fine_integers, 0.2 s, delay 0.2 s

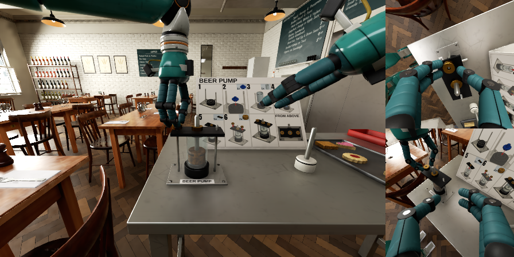R 470 -156 210, 59 54 -60, 68 -74 0, 34, tips 0 -26 146, 12 24 147, -12 25 147. L 542 38 152, -1 0 -100, 92 -40 0, 26, tips 0 22 145, 12 -21 146, -12 -21 146. Base. Head 0 17. Camera 201 0 234, 96 0 -29, 0 -100 0
47016,-15620,21010,-23770,-9255,-11918,3371,0,-2612,14571,1152,2444,14677,-1152,2493,14657,54194,3767,15226,-26239,-17273,115,2595,0,2193,14513,1152,-2126,14636,-1151,-2098,14623,0,0,0,-15,2994

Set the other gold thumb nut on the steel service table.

47022,-15625,21014,-23771,-9255,-11919,3372,0,-2660,14557,1152,2394,14656,-1151,2505,14651,54101,3657,15454,-31188,-4095,178,2619,0,2215,14511,1151,-2142,14631,-1151,-2077,14614,-7,-2,1,-16,2994
